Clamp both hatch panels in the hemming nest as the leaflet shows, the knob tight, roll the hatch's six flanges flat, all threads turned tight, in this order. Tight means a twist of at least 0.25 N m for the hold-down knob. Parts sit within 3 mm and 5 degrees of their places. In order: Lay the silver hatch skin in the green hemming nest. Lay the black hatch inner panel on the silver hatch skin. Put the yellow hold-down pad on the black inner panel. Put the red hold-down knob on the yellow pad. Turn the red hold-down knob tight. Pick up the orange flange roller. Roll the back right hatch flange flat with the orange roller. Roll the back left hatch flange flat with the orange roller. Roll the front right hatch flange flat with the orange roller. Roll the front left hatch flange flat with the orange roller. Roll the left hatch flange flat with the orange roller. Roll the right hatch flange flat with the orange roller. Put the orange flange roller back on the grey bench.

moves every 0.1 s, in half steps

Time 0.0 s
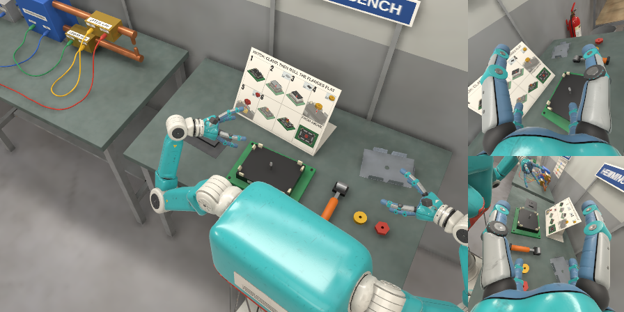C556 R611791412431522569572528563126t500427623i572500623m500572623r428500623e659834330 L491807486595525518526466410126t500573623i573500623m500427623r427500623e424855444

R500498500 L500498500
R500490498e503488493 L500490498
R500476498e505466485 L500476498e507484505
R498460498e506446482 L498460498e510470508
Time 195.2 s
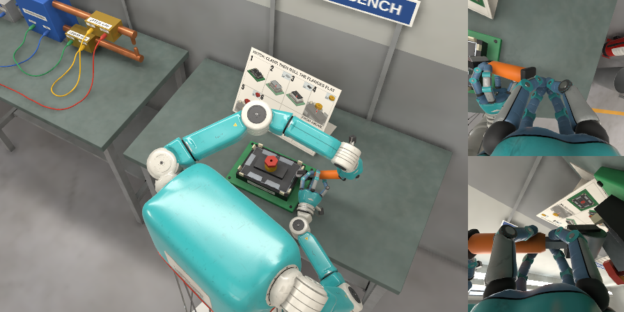C556 R565854465534485593406487533027t500474622i515500622m500514622r473500621e572854350 L588826449528591529580461546000t500505624i505500623m500495622r495500624e507765463

R485508505m502470479 L482510504
R483508506m502470479 L483512506
R479510507m502470479 L483512506
R477510509m502470479 L481512508
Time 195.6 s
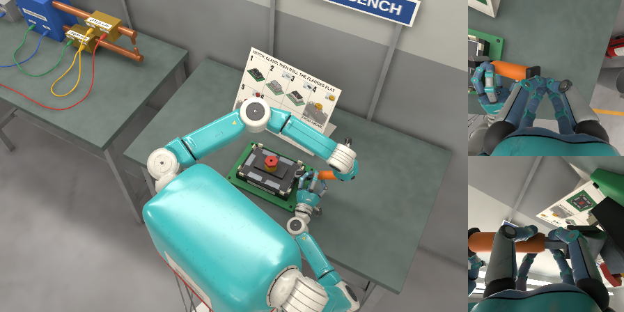C556 R564856466536483592407487534027t500474622i514500622m500514622r473500621e570854351 L585829450528591529580461545000t500505624i505500623m500495622r495500624e505766467

R473512510 L480510510
L482508510
L484508510
L486506509
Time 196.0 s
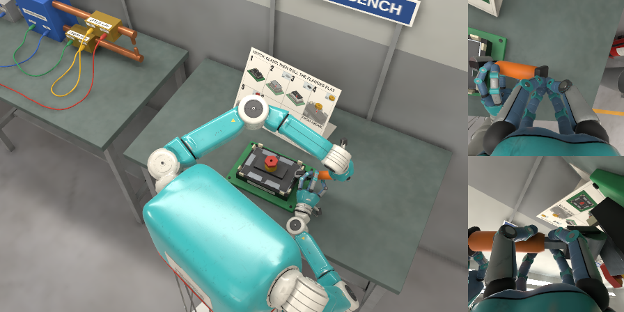C556 R564856466536483592407486534027t500473622i514500622m500514622r473500621e569854352 L582832451529591529580460545000t500505624i505500623m500495622r495500624e504766470

L484506510
L484506512
hold
hold
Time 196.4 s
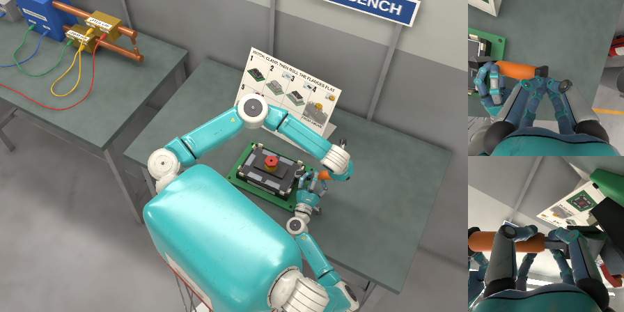C556 R564856466536483592407486534027t500474622i514500622m500514622r473500621e569854352 L582832451530591529580460545000t500505624i505500622m500495622r495500624e503766470

hold
L481510514
R471510508 L477514515
R468510511 L473518518
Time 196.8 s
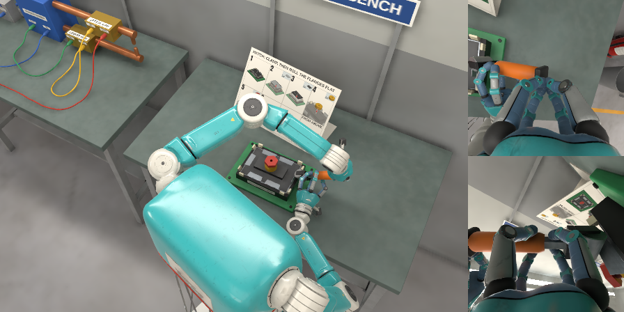C556 R564856466536483592407486534027t500474622i514500622m500514622r473500621e569854352 L582832451530591529580459545000t500505624i505500622m500495622r495500624e503765471

R466510511 L472522522
R464510514 L471522525
R462510514 L471522525
R464510514 L471520525
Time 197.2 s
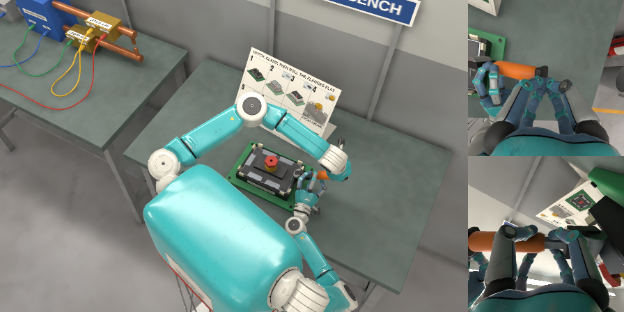C556 R563857467536483592407486534027t500473622i514500622m500514622r473500621e568855353 L581832451531591528579459545000t500505624i505500622m500495622r495500624e502765472

R466510511 L474516522
R463510510495494495500 L470512521501498504500
R459510511491494488500 L462504523500498502500
R455508512485494479500 L451492529500498498500
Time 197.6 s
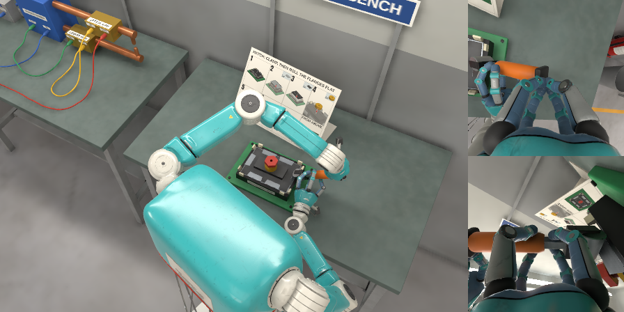C556 R562856467536483592407490534027t500474622i514500622m500514622r473500621e568855353 L579830452532590528579458544000t500505624i505500622m500495622r495500624e501764474

R452508512482492471500 L440482535501498494500
R450508513478492464500e511490512 L429476542500500492500
R450510513477492458500 L421476543500500490500
R449512511474490454500 L416482547501500487500
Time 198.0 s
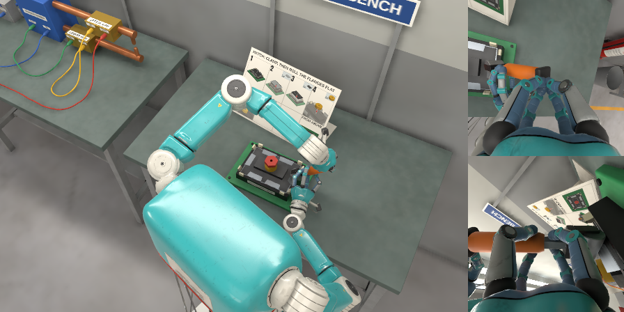C556 R557854469531485594406513532028t500474622i514500622m500514622r473500622e571852355 L570824456539588528576452544000t500505624i505500622m500495621r495500624e489756484

R451516509472490455500 L416488547501500487500
R455520508472492457500 L416498549499500488500
R457526511470492457500 L419508550498500490500e417496551
R459530509471492459500 L420518548498500490500e421504543
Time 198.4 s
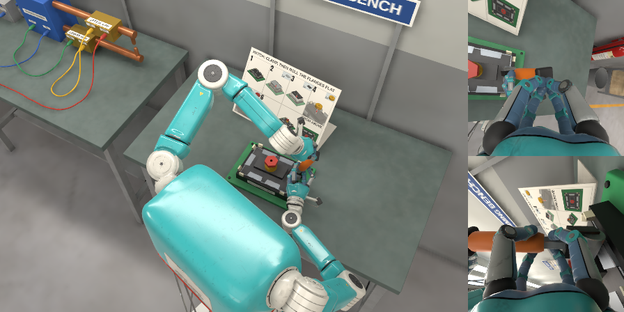C556 R551851471523492597417550523028t500473622i514500622m500514622r473500622e575848359 L552816464552581528569441542000t500505624i506500623m500496621r495500624e472752495

R462534504474492465500 L429526542498502492500e428514538
R468536503477492470500 L442534537499500496500
R476538501479492478500 L456536532500500498500
R484538501483494487500e506492507 L475538526498500500500
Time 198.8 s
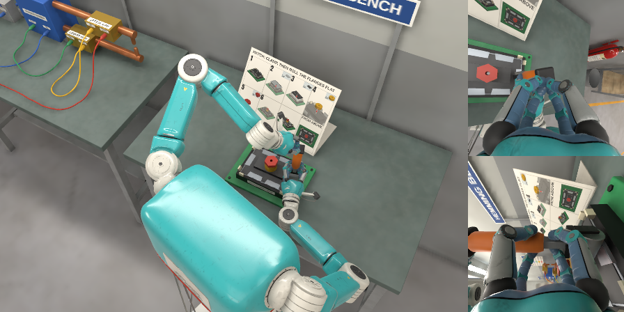C556 R546850473519500598430570513028t500473622i514500622m500514622r473500622e578844364 L540815469559575529564435540000t500505624i506500623m500496621r495500624e458752501

R488538501489496494500e500498502 L488538521
Re497506495 L495538515
R493540495
hold
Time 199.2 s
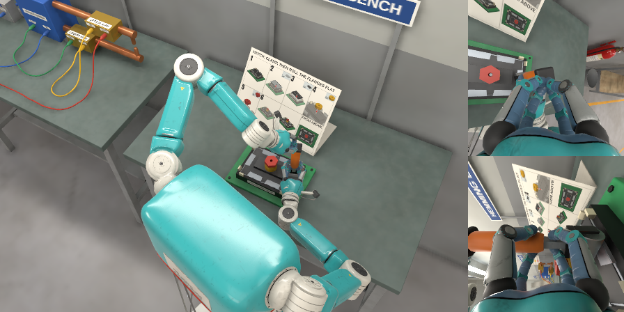C556 R545850473518501598432572512028t500473622i514500622m500514622r473500622e579843365 L539815470560575528563434540000t500505624i506500623m500496621r495500624e455753502

hold
R493534495 L499528513
R493526495 L499516513
R493512495 L499494513
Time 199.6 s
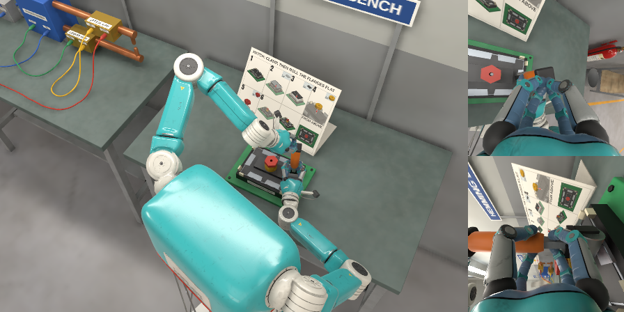C556 R545850473518502598432572511028t500473622i514500622m500514622r473500622e579843365 L539815471559576528564435541000t500505624i506500623m500495622r495500624e455752502

R495498495 L498468511499498504500
R500480498491498508500 L492442512498498500500e472466492
R507464503489500517500 L481432514496496499500e454464494
R518456508487500527500 L463442528489492498500e433478500
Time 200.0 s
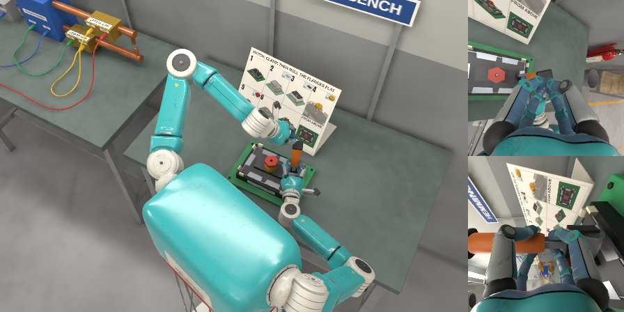C556 R545848473517508598428569507027t500474622i514500622m500515622r473500622e582840366 L538807473558577527565437543000t500505624i506500623m500495622r495500624e449747500

R526464515481500537500 L448460542484488499500
R532470524474504549500 L433476557479484498500
R536474527467508558500 L420488566477482499500
R540476526466512560500m500469477 L411496572477482499500
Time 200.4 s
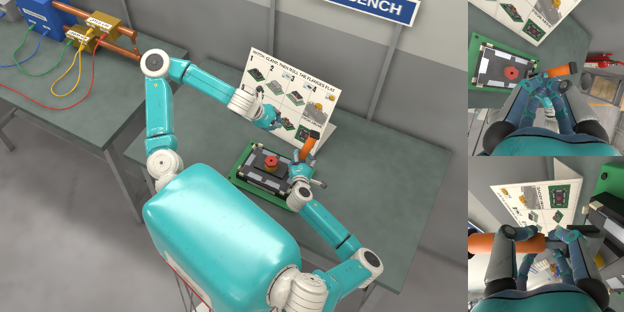C556 R552842478513532594408539500027t500474622i514500622m500515622r473500622e587832370 L523800486556580522558444559000t500505624i506500623m500495622r495500624e427748502

R540478526466516559500 L411496572477480499500
R540480524466522559500 L413496572480478500500
R537482521466526559500 L413498572484478499500
R535488513471530557500 L411498572489476498500
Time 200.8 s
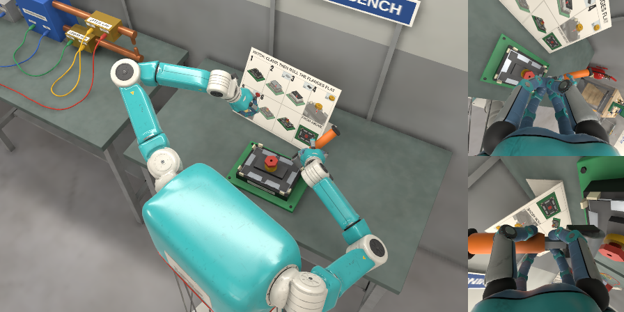C556 R561839484507559581401496511027t500474622i514500622m500515622r473500622e588823378 L505800502553583518547453575000t500505624i506500623m500495622r495500624e403754496

R532494505477536554500 L411496570494474499500
R530500498482542551500 L412496568496474499500
R527504492488546550500 L416498567495476497500
R526508488492548547500 L427498559497478497500
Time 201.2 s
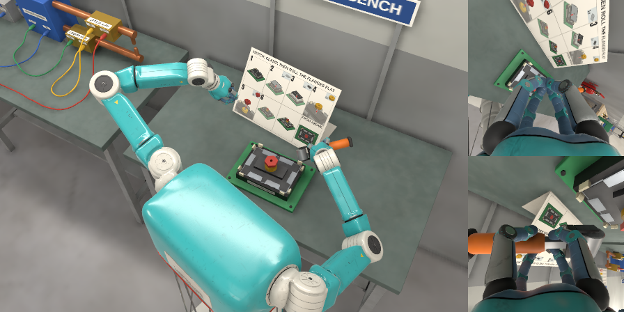C556 R568840484503571570418462542027t500474622i514500622m500515622r473500622e585823381 L486800518551583524531456584000t500505624i506500623m500495622r495500624e388758487

R526508488492550547500 L441498548498482498500
R526508486492552547500 L458496534500488498500
R526508486493552544500 L472496522500492498500
R526508486493552542500 L486496509
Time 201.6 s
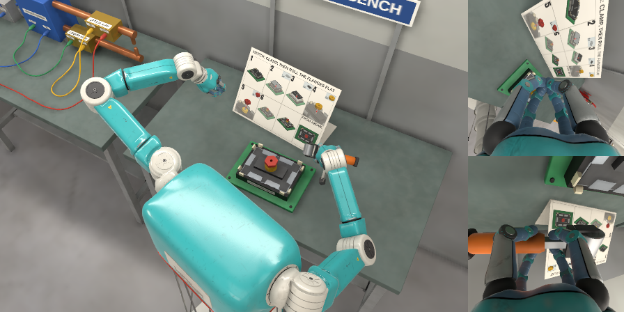C556 R574843481504576565457443570027t500474622i514500622m500515622r473500622e581828380 L476800526550582529521456587000t500505624i506500623m500495622r495500624e383759483

R526508488493554542500
R526508486492556541500e489508504
R526508486492556539500
R523510483490554539500 L498496498
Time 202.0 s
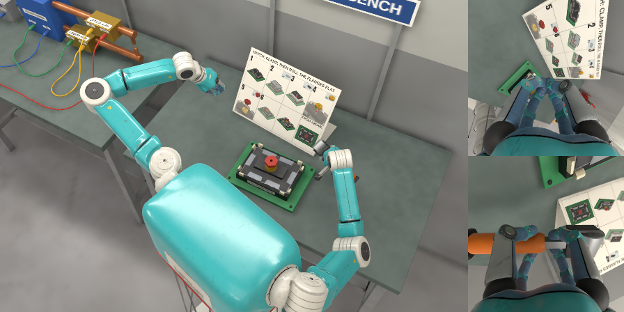C556 R580846478505581558507442581027t500474622i514500622m500515622r473500622e578830381 L476800527549582529521457588000t500505624i506500623m500495622r495500624e383759483

R518514480488554537500
R515518472480556533500
R509522467476556530500
R506526460471554527500
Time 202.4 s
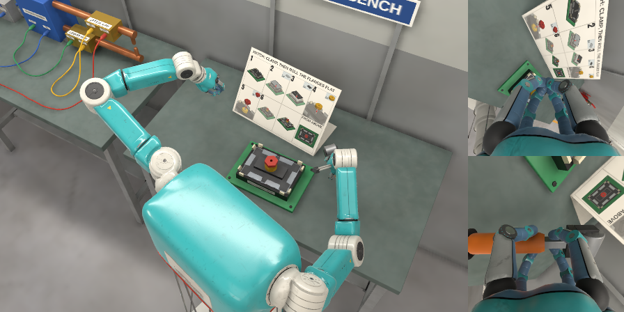C556 R583852473504590544554461575027t500474622i514500622m500515622r473500622e575831383 L476800527549582529521457588000t500505624i506500623m500495622r495500624e383759482

R502530454466554524500
R500530453465556520500
R499532455465556516500
R499534457466552511500
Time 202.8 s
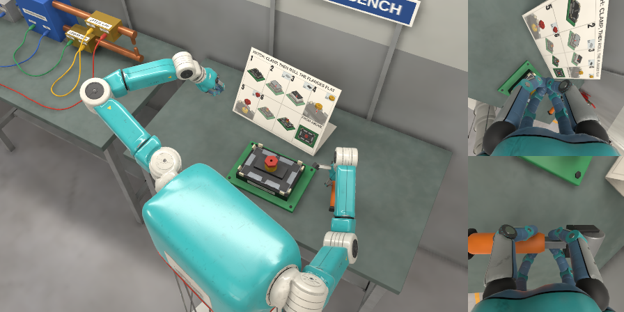C556 R584860462502599517585489552027t500474622i514500622m500515622r473500622e571831386 L476800527549582529521457588000t500505624i506500623m500495622r495500624e383759482

R498534462469546507500
R498538470476536503500
R500538480484524501500
R499536488492514500500
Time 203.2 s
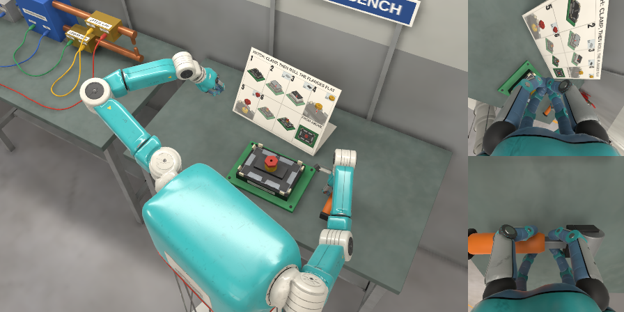C556 R584870455500600498596501527027t500474622i514500622m500515622r473500622e568831388 L476800527549582529521457588000t500505624i506500623m500495622r495500624e383759482

R499530494496506499500
R497520497
R498508498
R500500500
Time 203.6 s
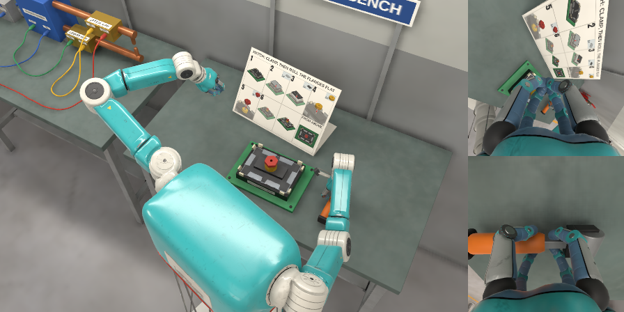C556 R583876454500600495597501525027t500474622i514500622m500515622r473500622e567833388 L476800527549582529521457588000t500505624i506500623m500495622r495500624e383759482

hold
hold
hold
hold
hold
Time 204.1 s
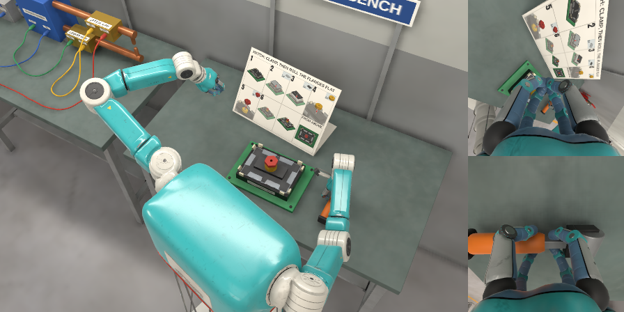C556 R584877455500600495597501525027t500474622i514500622m500515622r473500622e567832388 L476800527550582529521457588000t500505624i506500623m500495622r495500624e383759482

hold
hold
hold
R500494498
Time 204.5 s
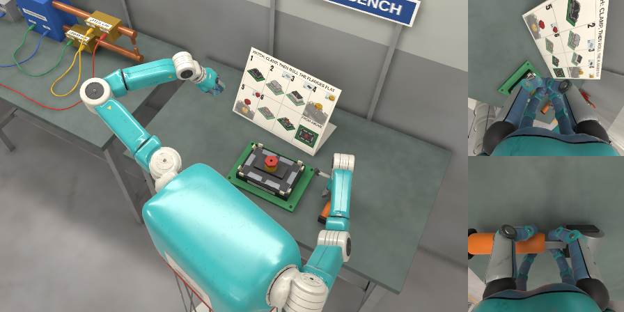C556 R584877455500600495597501525027t500474622i514500622m500515622r473500622e567832388 L476800527550582529521457588000t500505624i506500623m500495622r495500624e383759482

R500496498
R500500500
R498502500i470501477m501469476r529501485
R498504498
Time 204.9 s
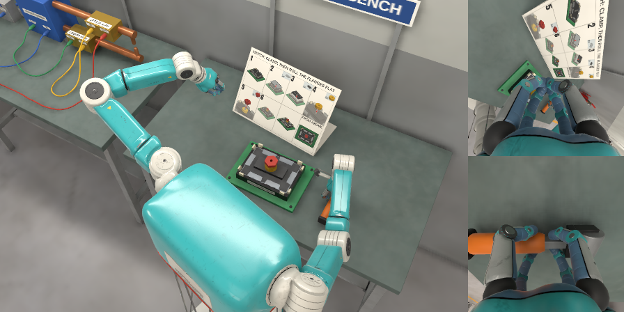C556 R584878455500600495597501525027t500474622i514500622m500515622r473500622e567833388 L476800527549582529521457588000t500505624i506500623m500495622r495500624e383759482

R498504498
R500504498
R500504498
R500494500500500500500
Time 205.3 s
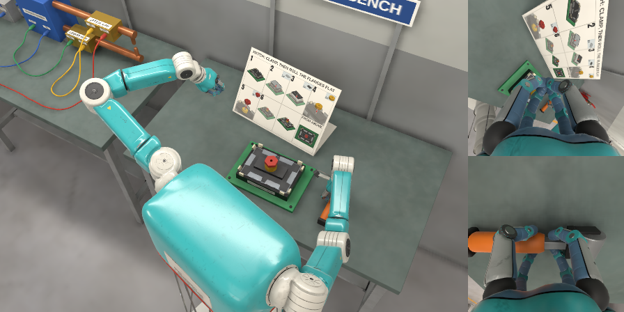C556 R584879455501600496597500525027t500474622i514500621m500515622r473500622e566833387 L476800526550582529521456588000t500505624i506500623m500495622r495500624e383759482

hold
hold
hold
R497494497
